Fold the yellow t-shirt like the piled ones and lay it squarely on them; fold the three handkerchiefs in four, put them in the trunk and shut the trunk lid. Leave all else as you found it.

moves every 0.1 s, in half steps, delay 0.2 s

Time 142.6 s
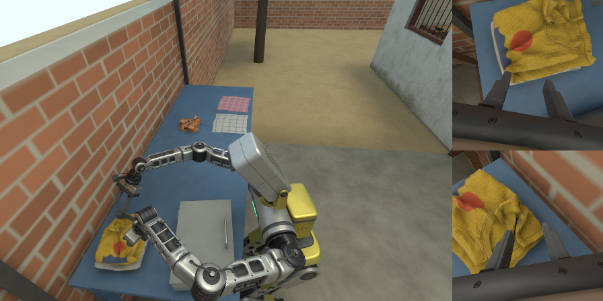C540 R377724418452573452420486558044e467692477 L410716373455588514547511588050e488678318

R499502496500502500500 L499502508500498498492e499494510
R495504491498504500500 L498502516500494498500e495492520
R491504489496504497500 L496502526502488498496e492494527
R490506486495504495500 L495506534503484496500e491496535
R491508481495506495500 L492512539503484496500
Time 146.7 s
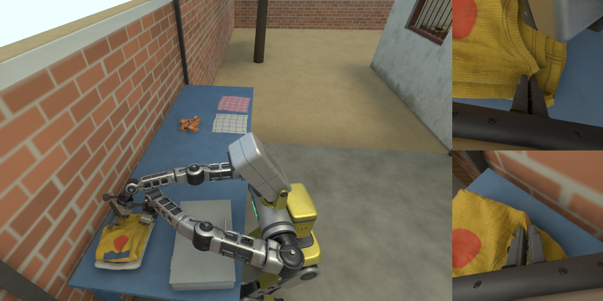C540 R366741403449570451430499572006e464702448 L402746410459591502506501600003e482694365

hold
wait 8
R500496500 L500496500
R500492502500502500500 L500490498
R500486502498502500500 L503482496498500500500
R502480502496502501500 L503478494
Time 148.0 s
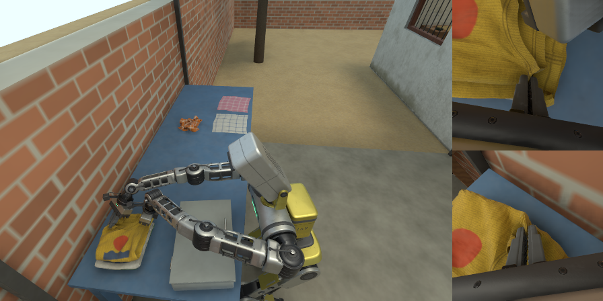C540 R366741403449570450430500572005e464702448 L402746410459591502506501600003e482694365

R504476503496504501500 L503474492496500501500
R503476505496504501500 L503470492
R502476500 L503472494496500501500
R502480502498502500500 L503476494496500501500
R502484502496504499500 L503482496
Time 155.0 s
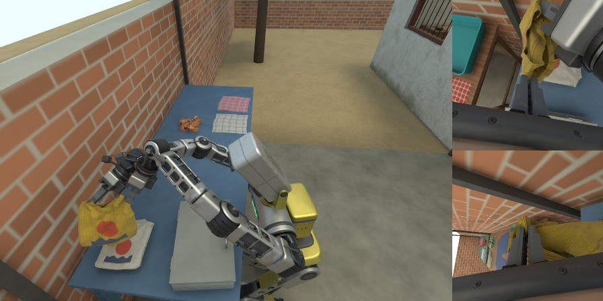C540 R385663376434539436484576563005e472667456 L421657375447581474502532595003e500651353

R538464503503500490500 L539464508501500496500
R540466504503500490500 L540468506503498494500
R544470504503498490500 L542470504503498494500
R544472506503498490500 L544474502503498494500
R544476502505500491500 L544476500503498496500
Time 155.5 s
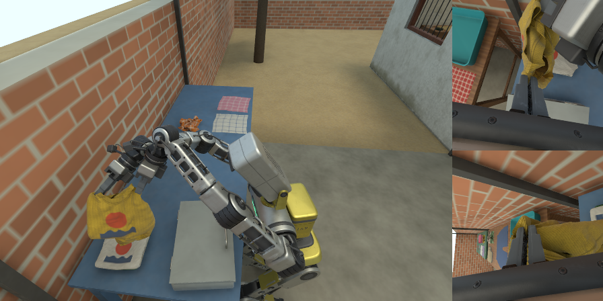C540 R396653377438546436489575565005e476660457 L432647377450583475502530595003e504647358

R540480500505500493500e520474503 L542480502503498496500
R532486501503498494500 L534486503503500496500
R522490503503498494500 L522492501503500496500e515488494
R512496500 L510496499e510492499
Le504498503
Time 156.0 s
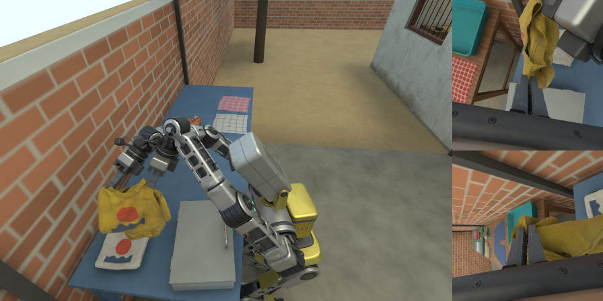C540 R406647378442552438493574567005e480654459 L442642377453585477503528596003e509643356

hold
L500500500
hold
hold
hold
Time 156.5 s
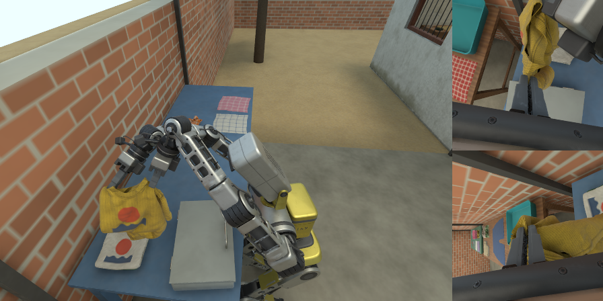C540 R407647378443553438494573568005e481654459 L443642377454586477503528596003e510642356

hold
hold
hold
hold
hold
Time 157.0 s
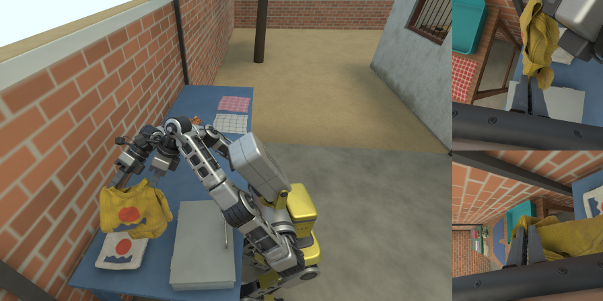C540 R407647378443553438494573568005e481654459 L443641377454586477503528596003e510642356

hold
hold
hold
hold
hold
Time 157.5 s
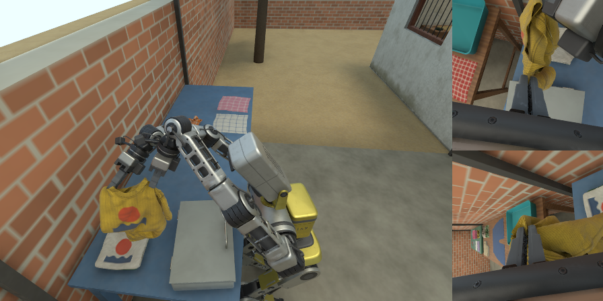C540 R407647378443553438494573568005e481654459 L443641377454586477503528596003e510642355

hold
hold
hold
hold
hold
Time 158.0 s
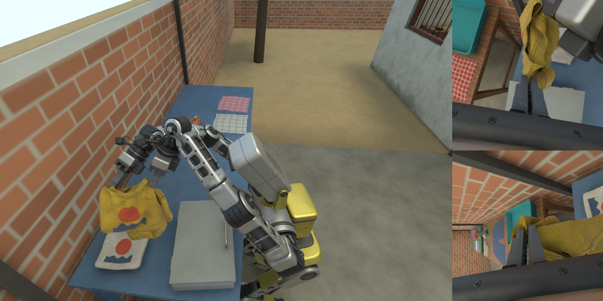C540 R407647378443553438494573568005e481654459 L443641377454586477503528596003e510642355

hold
hold
hold
hold
hold
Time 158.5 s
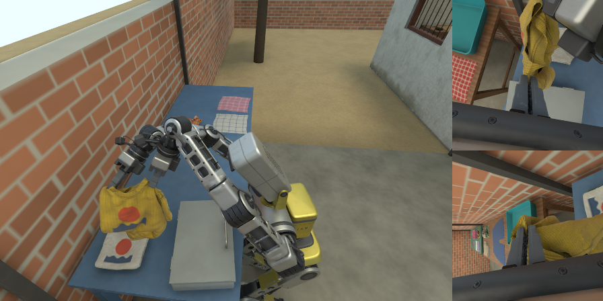C540 R407647378443553438494573568005e481654459 L443641377454586477503528596003e510642355

hold
R502494500500504502500 L502494500499500504500
R506488501500506502500 L506488503499502508500
R510480501499506504500 L510480501500504512500
R512476502499508508500 L512476502502504514500
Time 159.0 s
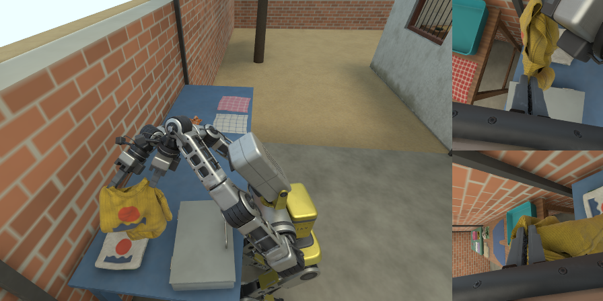C540 R407646378441553439494573568005e481654459 L443641377452585477502528596003e510642355

R512474504501510508500 L512472502502504516500
R512474504501510508500 L512472504500506516500
R510478501501508506500 L510478501500504512500
R506486501499506504500 L506486501501502508500
R504492501 L502492502
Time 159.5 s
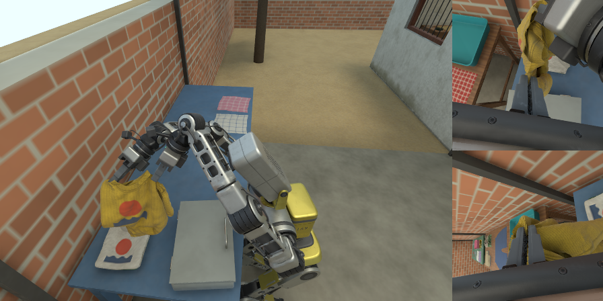C540 R411640379433549444495573569005e485649459 L446634378440577479503528596003e515638348

hold
hold
hold
hold
hold
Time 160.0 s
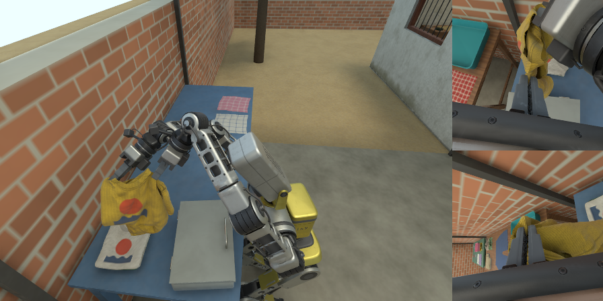C540 R411638379432548445495573569005e486648459 L447633378438576480503527596003e516638347

hold
hold
B497500500
B485500500
L504500501500500502500 B469500500
B456500500
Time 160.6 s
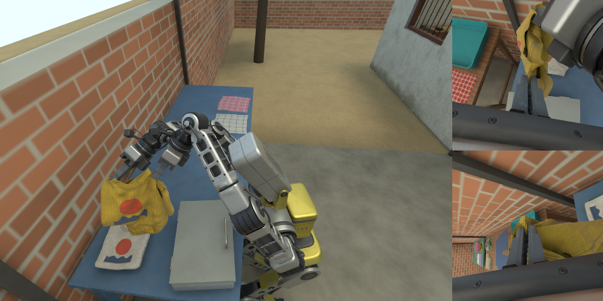C540 R412639379432548445495573569005e487648459 L447633378438576480503527596003e516638347

R506494501 B450500500
B451500500
B460500500
B475500500
L494502497
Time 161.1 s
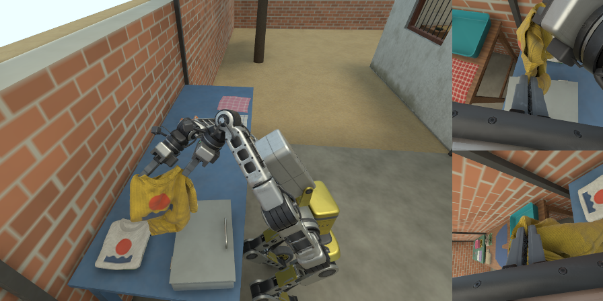C540 R436638383432547445495573569005e509648462 L472633382438575480502528596003e538638349

B500500497
B502500492
B501500486
B500500481
B500500475
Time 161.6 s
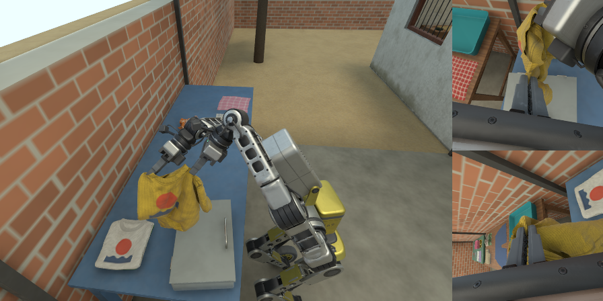C540 R439638385431548446496573569005e515648464 L475633384438576481504527596003e544638351

R500500502 L500500502 B499500470
B499500466
B500500461
B500500456
L500500502 B500500451
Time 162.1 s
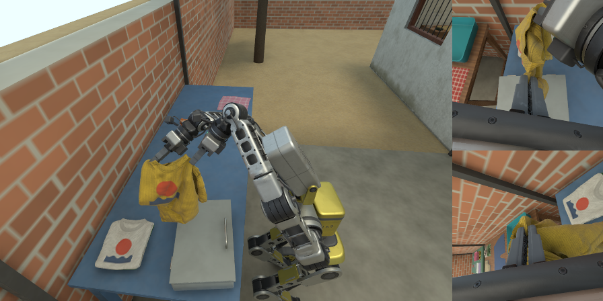C540 R438638401425548453504573569005e522648471 L473633396436576488514528595003e539638355

R502500502 L502498502500502500500 B500500447
B500500443
B500500439
B500500436
R500500502500502500500 L500500502 B500500432
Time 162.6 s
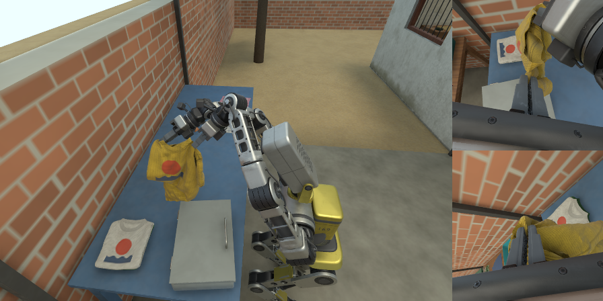C540 R440638431418548469517573567005e535648482 L473633419435576501533528590003e530638365

B500500429
B500500426
B500500423
R500498500 B500500420
B500500419
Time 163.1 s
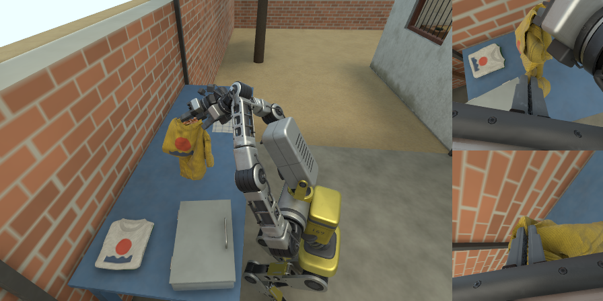C540 R452638469412548492534573560005e556648493 L481633448437576518556528578003e521638381

B500500417
B500500416
B500500414
B500500414
B500500413
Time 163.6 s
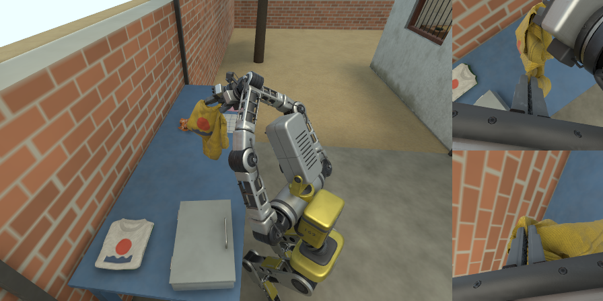C540 R477638507414548520551573546005e584648498 L499633479446576537577528557003e517638403

B500500413
B500500413
B500500414
B500500415
B500500416
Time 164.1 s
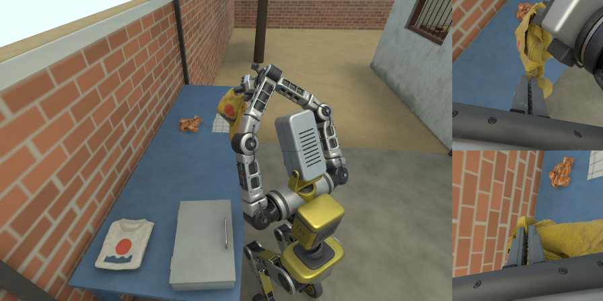C540 R516638537425548546563573527005e614648494 L527633503461576552592528529003e519638425

B500500418
B500500420
B500500422
B500500424
B500500426
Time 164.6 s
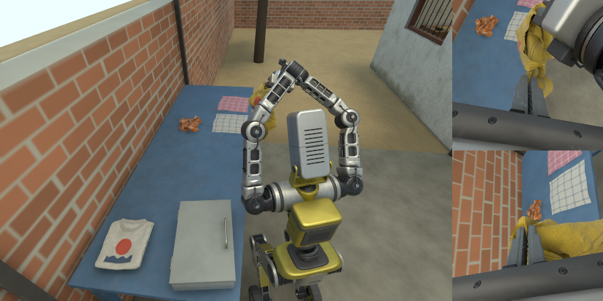C540 R560638553443548567568573507005e640648481 L560633517478576562596528500003e529638445

B500500429
B500500433
B500500437
B500500440
B500500444
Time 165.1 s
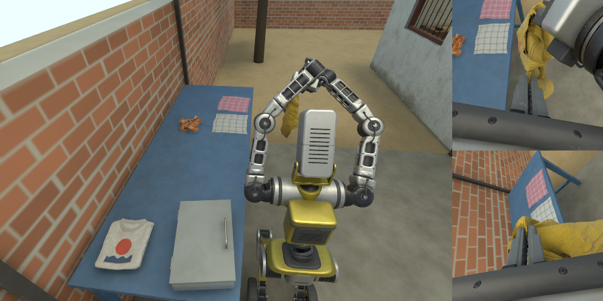C540 R600638555463548580568573488005e658648464 L590633520496576565593528474003e541638460

B500500448
R498500500 L498500500 B500500453
B500500458
B500500462
B500500467
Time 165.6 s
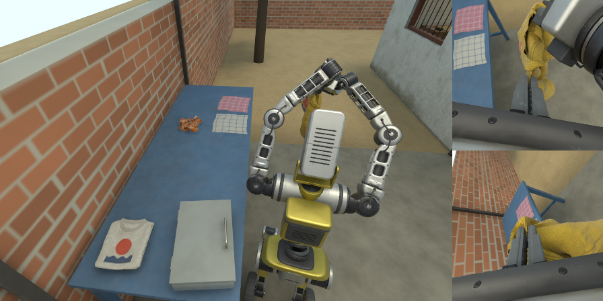C540 R628638549479547586564573475005e668648448 L612633517509576565586528456003e553638468

B500500472
R498500501 B500500477
L498500501 B500500482
R498500501 B500500488
L498500501 B500500493
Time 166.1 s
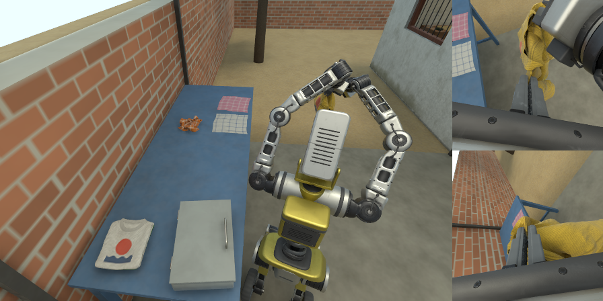C540 R644638544489548587561573468005e673648438 L624633514516576563580528447003e561638471

B502500498
B509500500
B520500500
B533500499
B544500499
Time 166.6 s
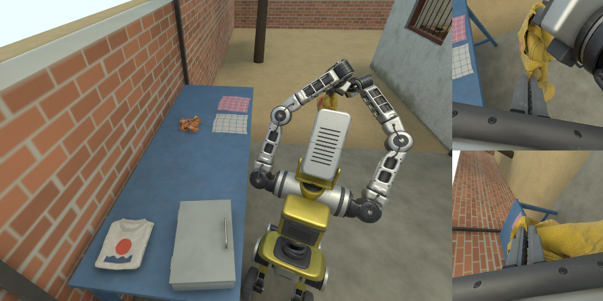C540 R647638545491547588560573467005e674648437 L627632515517575563579528446003e562638473

B552500499
B559500499
B563500499
B565500499
B565500498
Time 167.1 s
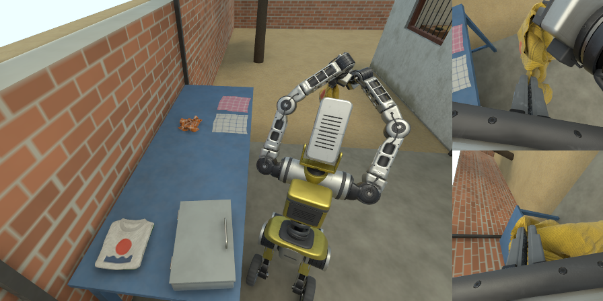C540 R658638569491547588560573467005e684648459 L638633539517576563579528446003e573638495

B562500498
B557500499
B549500499
B540500499
B530500500
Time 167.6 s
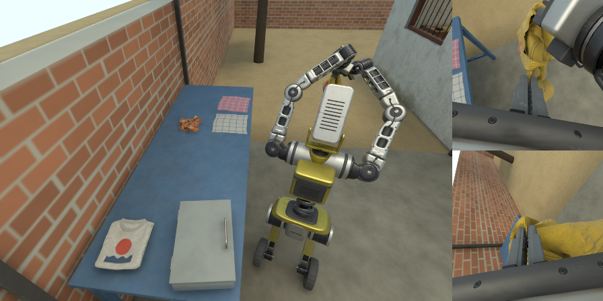C540 R673638599491548587560573466005e698648490 L653633570517576563579528445003e587638527

L498498496 B519500500
hold
R498498496 B500500503
B499500509
B500500516
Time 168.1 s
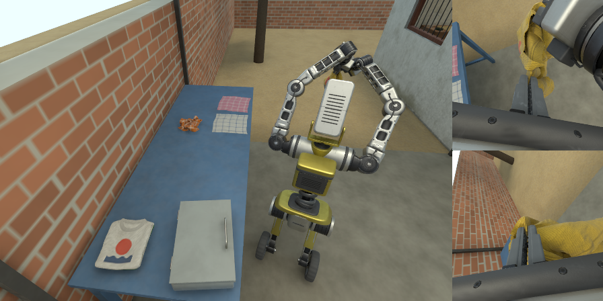C540 R678638610491548587560573466005e704648503 L658633580517576563579528445003e593638540

B500500522
R498500501500498500500 L498500501500498500500 B500500528
B501500533
B501500539
B500500544
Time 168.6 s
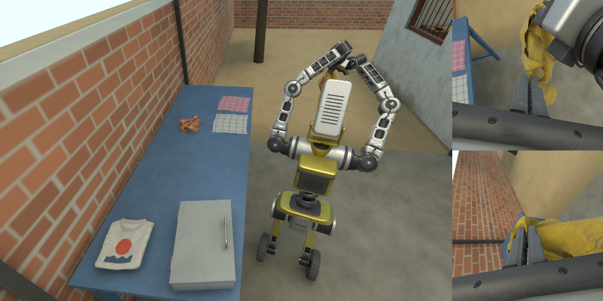C540 R667638613484547587563573472005e702648508 L649633582512576564583528452003e589638537

B500500550
R498498499 B500500555
R498500500 L498500500 B500500559
B500500563
B500500568
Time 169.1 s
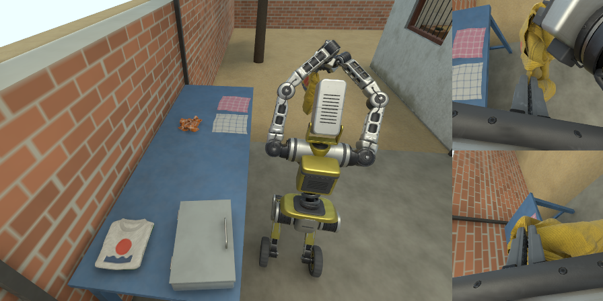C540 R640638620468548582567573484005e695648522 L628633587500576565591528468003e578638532

B500500572
B500500575
B500500577
B500500580
R498500500 B500500582
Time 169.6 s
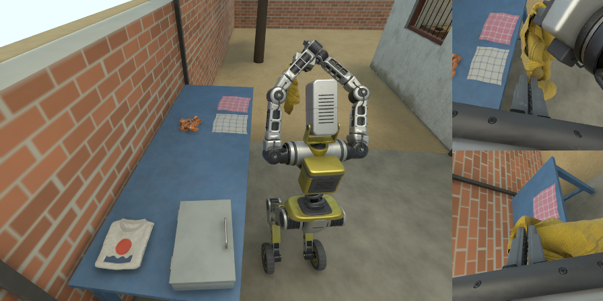C540 R600638621448548571569573502005e679648540 L598633585483576563596528493003e564638520

B500500584
B500500585
B500500585
B500500586
B500500586
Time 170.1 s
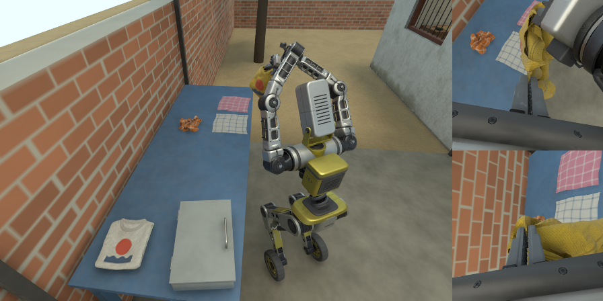C540 R555638609429548551565573523005e655648556 L564633574464576555593527523003e552638501

B500500585
B500500584
B500500583
B500500581
B500500578
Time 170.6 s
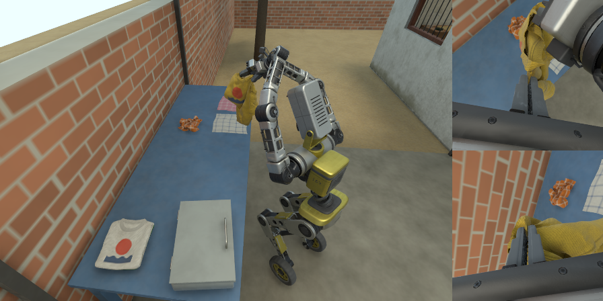C540 R515638582416548526554573542005e627648564 L535633552449576540581528552003e547638479

B500500575
B500500572
B500500569
B500500565
R501498502 B500500561
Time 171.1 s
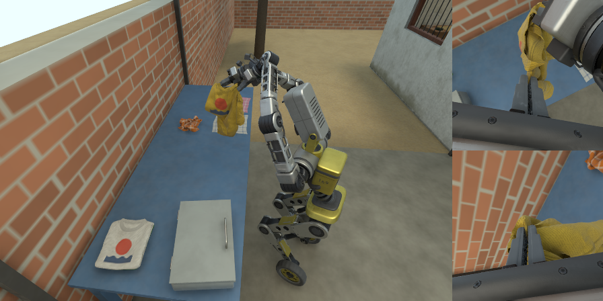C540 R489638549412548501540573556005e600648563 L516633525439576524563527572003e548638459

B500500556
B500500551
B500500546
L501500502 B500500541
R501500502 B500500535
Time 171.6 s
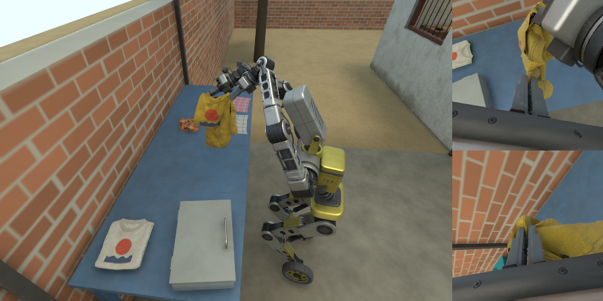C540 R476638520414548482527573563005e581648557 L507633502436576511546528584003e553638444

B500500529
B500500523
B500500517
R502500501 L500500502 B500500511
B500500505
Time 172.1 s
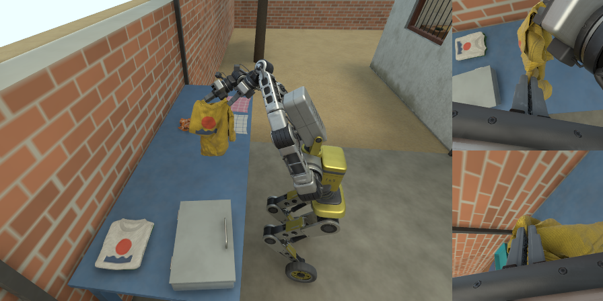C540 R471638503417548472520573566005e571648552 L505633490435576503536528589003e557638436

hold
hold
hold
hold
hold
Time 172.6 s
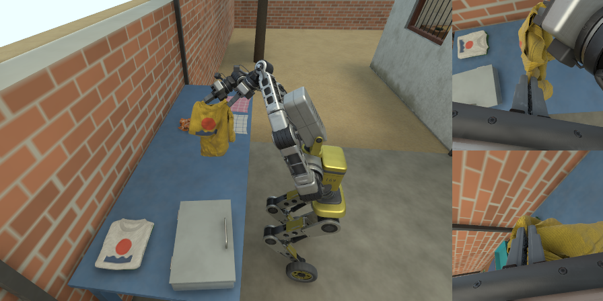C540 R471638502417548471519573566005e569648552 L504633489435576502535528590003e558638435

hold
hold
hold
hold
hold
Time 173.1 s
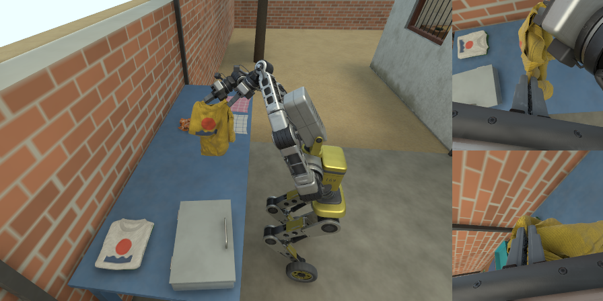C540 R471638502417548471519573566005e569648552 L504633489435576502535528590003e558638435

hold
hold
hold
hold
hold
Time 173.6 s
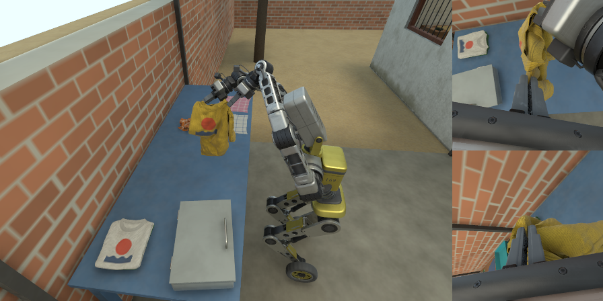C540 R471638502417548471519573566005e569648552 L504633489435576502535528590003e558638435

hold
hold
hold
hold
hold
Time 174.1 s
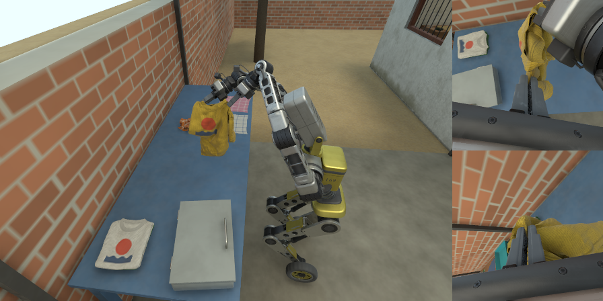C540 R471638502417548471519573566005e569648552 L504633489435576502535528590003e558638435

hold
hold
hold
hold
hold
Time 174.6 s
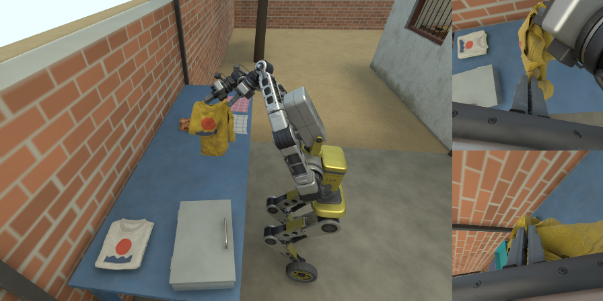C540 R471638502417548471519573566005e569648552 L504633489435576502535528590003e558638435

hold
R504502501500502498500 L502502498498504500500
R507504503499504496500 L505504493496508501500
R513506503499508496500 L506506489496512499500
R515508503499510494500 L507508486494514499500
R519508504498512492500 L509510484492516500500
R521510504498512490500 L510510481492518500500
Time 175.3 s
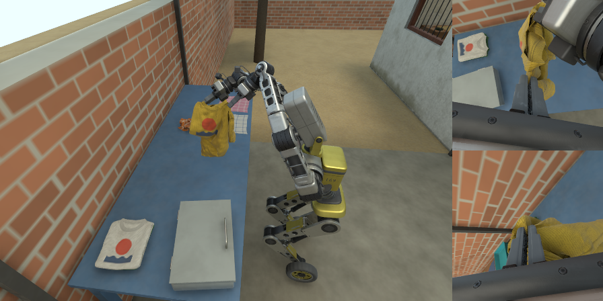C540 R473639502417549474523573565005e570647552 L505634487435576504540530587003e557638431

R524510505498512490500 L508510482492520500500
R522510506496514491500 L508510482492520502500
R522512506496514491500 L507512484492520502500
R524510505496514493500 L508510482492520502500
R524510505496512493500 L507510484492520502500
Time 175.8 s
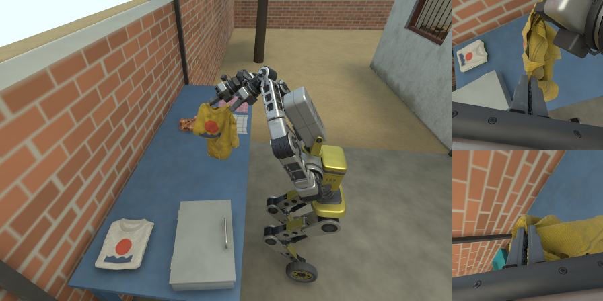C540 R478642503419555482536572560005e574645552 L507636483435576509553536576003e555638421

R524508505496512491500 L507510484492520502500
R524510505496514491500 L505510487492520502500
R523510503494514491500 L503510485492520502500
R525510503494514493500 L503510487492520502500e498506470
R525510503494514491500 L506508489495520503500e500506469
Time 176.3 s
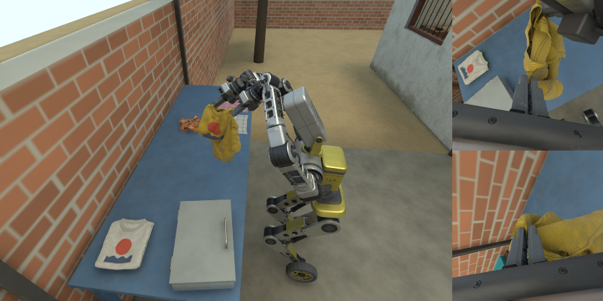C540 R485645505421561490548571552005e577642552 L509639478436575516566542562003e552641412

R525508503494514491500 L506508489495520503500
R523508503494514493500 L503508487495520503500
R523510503492514493500 L502508489495518503500
R526510505492514493500 L502510491495518503500
R527508502492514493500 L502510491493520504500
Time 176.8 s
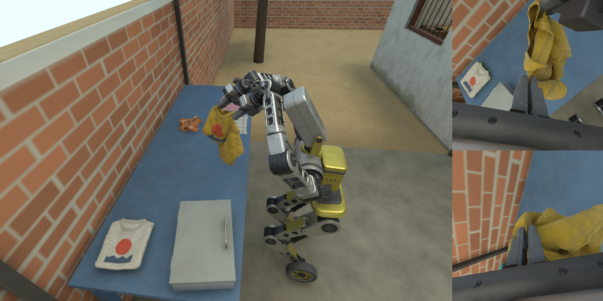C540 R491647505425566496559570541005e581640552 L510642475438575524575548546003e551643404

R527508502492514493500 L500508490495520503500
R527508502492514493500 L500508492495520503500
R525508501492514493500 L501508494495520505500
R525508501492514493500 L501508494495518505500
R524508499491514496500 L500508492497518503500
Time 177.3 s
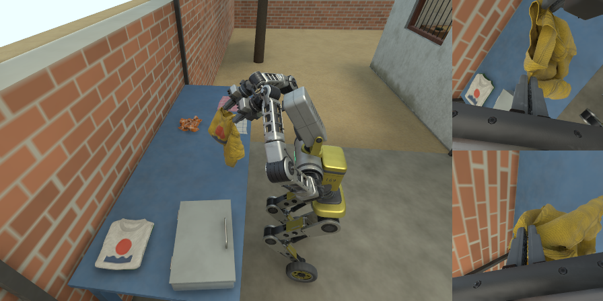C540 R498649506429570501567569527005e585638553 L511644472440574531580552530003e548647399

R527508500491514496500 L501508494497520503500
R527508500491514494500 L501506494495520505500
R526506499491514496500 L499508496495518505500
R526508499491514496500 L499508496497518505500
R525508501491514496500 L499506496497520505500
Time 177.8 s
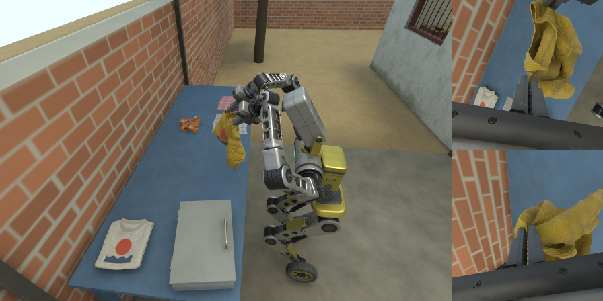C540 R505652506432574504573567513005e588637554 L511646471443573538581557512003e546651394

R524508499491514496500 L500508498497520505500e499512484
R524506497491514498500e505500505 L500506498497516505500
R522504497493512497500e500504508 L500504498499514504500
R516504499493510497500 L500504500498512502500
R510504498496506499500 L498504500498510500500
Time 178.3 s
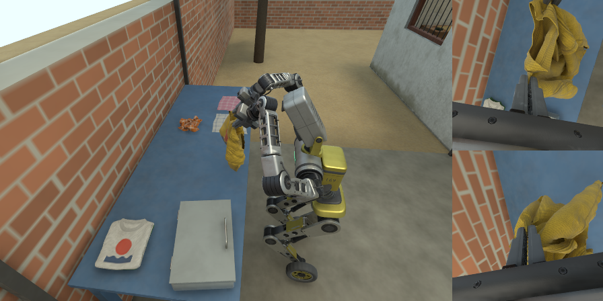C540 R512654506435576507576565497005e591636554 L511648470447572545580561497003e545655390

R506502499 L500502500
R502500502498502500500
hold
hold
hold
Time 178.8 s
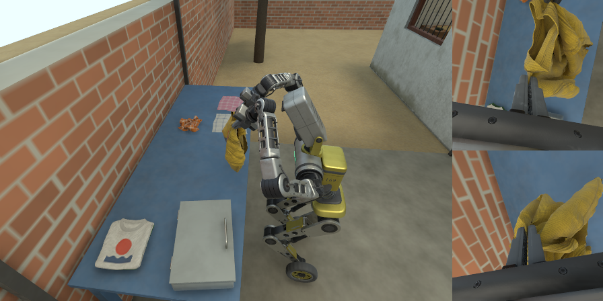C540 R515654506436577507576564491005e591636555 L510649470450572548579561491003e544656389

hold
hold
hold
E504498
E515493
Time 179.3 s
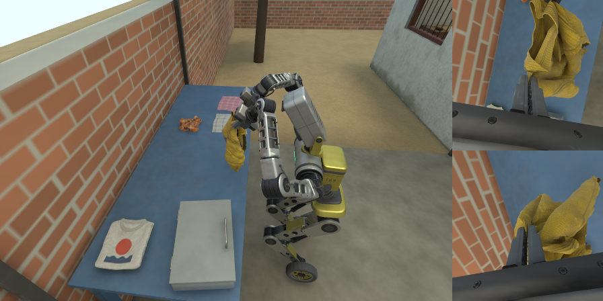C540 R515654506436577507576564491005e591636555 L510649470450572548579561491003e544656389

E523488
E521488
hold
hold
hold
